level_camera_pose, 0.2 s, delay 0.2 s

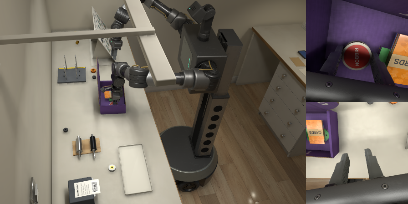R -178 1140 1619, -12 98 -13, -37 7 92, 31. L -155 1322 1351, -14 99 -2, -15 0 99, 53. Base. Camera 1341, 5 69 72, 100 -7 0
R455785655488598487463507592031 L461830588486599498485500599053 B500500500

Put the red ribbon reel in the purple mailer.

L461830588486599498485500599068
